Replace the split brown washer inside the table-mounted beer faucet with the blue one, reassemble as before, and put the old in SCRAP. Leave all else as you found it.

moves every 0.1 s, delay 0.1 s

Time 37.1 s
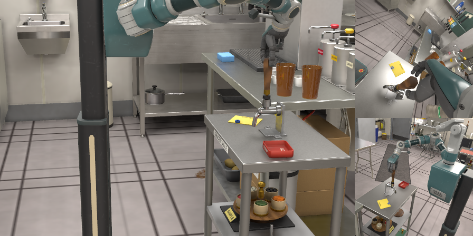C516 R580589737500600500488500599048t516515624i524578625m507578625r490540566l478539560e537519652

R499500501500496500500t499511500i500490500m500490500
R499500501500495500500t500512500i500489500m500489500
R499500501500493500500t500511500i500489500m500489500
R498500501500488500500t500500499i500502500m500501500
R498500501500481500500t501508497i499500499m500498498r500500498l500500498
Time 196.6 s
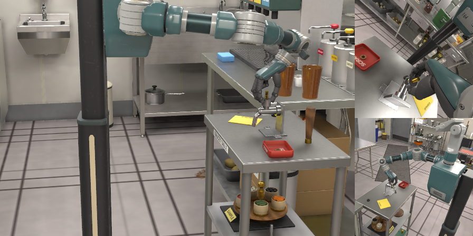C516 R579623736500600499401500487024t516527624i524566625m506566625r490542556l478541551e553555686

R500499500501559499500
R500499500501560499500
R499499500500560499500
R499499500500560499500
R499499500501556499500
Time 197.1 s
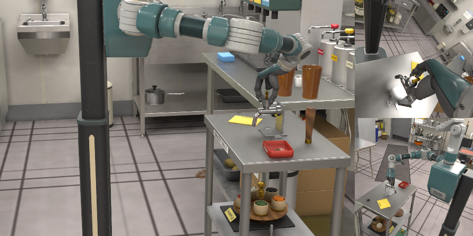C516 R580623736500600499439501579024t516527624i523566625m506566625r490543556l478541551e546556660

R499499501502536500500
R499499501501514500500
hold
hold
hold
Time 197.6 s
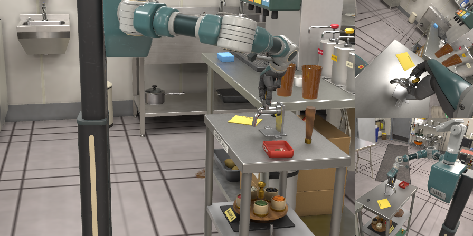C516 R580623736499600500487500599024t516526624i523566625m505566625r490543556l478541551e540553649

hold
Rt501513497
R499498500500501499500
hold
hold
R499498501500499500500t501510498i500494499m500494498
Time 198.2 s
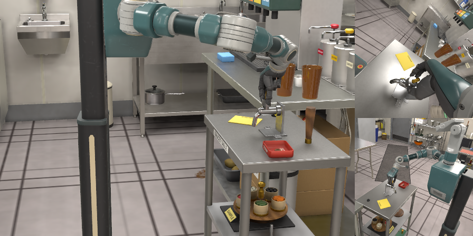C516 R580623736500600500488500599024t515527624i523566625m505566625r490543556l478541551e540553649

R499498501500497500500t500503499i500498499m500498499
R499498501500494500500t500499500i500501500m500501500
R499499501500491500500t500499500
R499499501500486500500t500498500i499502500m500502500
R499499501500480500500t500498500i500502500m500502500
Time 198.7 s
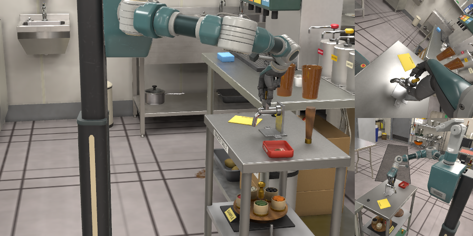C516 R580623736500600500478500597028t516525624i524568625m505568626r490543556l478541551e541553650

R499500501500465500500t500494500i500506500m500506500r500499501l500499501
R499500501500451500500t500495500i500506500m500506500r500497503l501498503
R500500502500444500500i500504500m501505500r500498506l501498505
R500499502500442500500m501502500l500499503
R499499501499441500500r500500503l500500502
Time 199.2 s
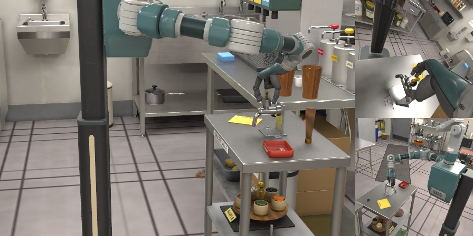C516 R580623736500600501412500547040t515519624i523574626m506575626r490540561l479539555e550557671

R498499500499441500500r500500502l500500502
R498499500499442500500r500500502
R499499500499442499500r500500502
R499499501499442499500r500500502l501500502e502483531
R499500501499441500500r500500502e501476525
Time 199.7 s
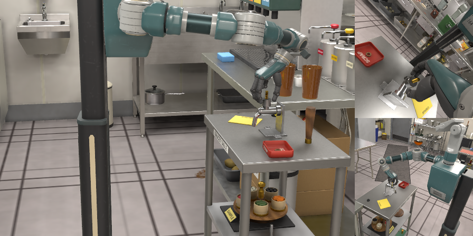C516 R580623736500600501415500447041t515519624i523574626m506575626r490540564l478539557e553553691

R499500500499441500500r500500502
R499500500500442500500l500500501
R499499500500443500500l500500501
R499500500500443500500
R498500500500442500500
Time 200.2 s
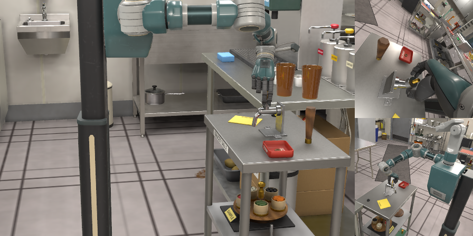C516 R580623736500600500493500400041t515519624i523574626m506575626r490540566l478539559e553544693

R498500501500442500500
R498499501500442501500
R498499501500443501500
R499500500500443500500
R499500500501442500500
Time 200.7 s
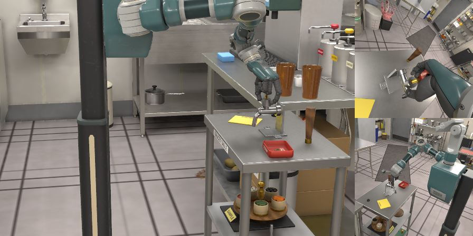C516 R580623736500600500588500452041t515519624i523574626m506575626r490540566l479539559e550533677

R499500501501442500500
R498499501501442500500e485502449
R498500501500442500500e483506449
R500500500501446500500
R501499501501466500500
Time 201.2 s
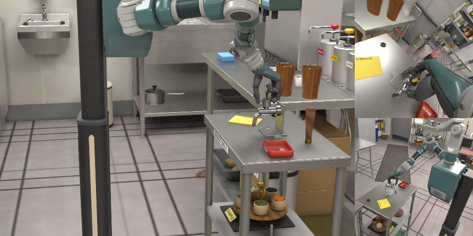C516 R579623736500600499590501543041t515519624i523574626m506575626r490540566l479539559e544531658

R502497502501487500500
hold
hold
hold
hold
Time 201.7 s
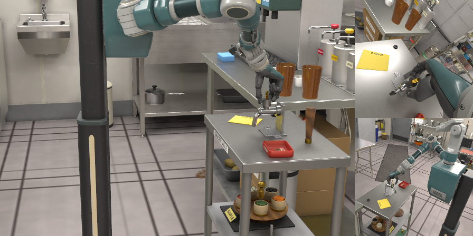C516 R579622736500600500579500561041t515519624i523574626m506575626r490540566l479539559e541529654

R499501500
hold
hold
hold
R499500501500502500500t500505500i500494500m500494500
R499500501500503500500t500511500i500488500m500488500e500508496
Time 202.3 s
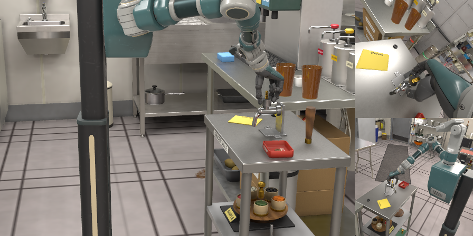C516 R580623736500600500580500560040t515519624i523574626m506574626r490540566l479539559e541529654

R499500502500505500500t499512500i500487500m500487500e501512496
R499500501500507500500t499511500i500494500m500494500e500513494
R498500500500512500500t500505498i499496498m500497498
R498500500500519500500t502518494i498491496m499492495r500500498l500500498
R498500501499534500500t504528489i497484494m499485493r500500497l501500497
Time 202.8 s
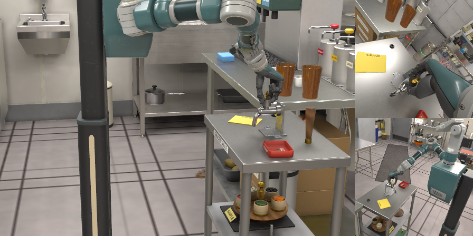C516 R580623736500600500588500548025t515526625i524567626m507566626r490540566l479539559e542535653

R499500501499547500500t504530488i497482494m499484493
R499499501499554499500t504530488i498481494m500484493r500500497l501501497e517512540
R500499501499556499500r500500497
R500499501499556499500l500500498e514510548
R500499501499556500500t504531488r500500497l500500498
